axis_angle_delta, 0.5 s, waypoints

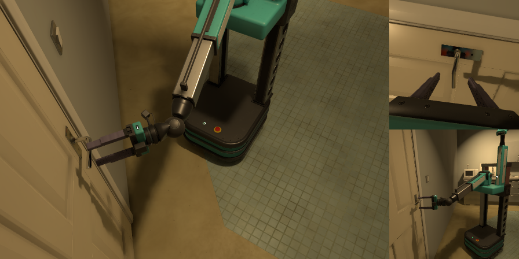R 967 12 1020, 81 -58 0, 0 0 -100, 88. Camera 1214 577 1855, -48 -33 -81, -53 84 -3

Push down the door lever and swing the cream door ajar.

position: 3.1 -2.3 -0.1; rotation: -0.03 0.02 1.00 0.5; gripper: 4.5
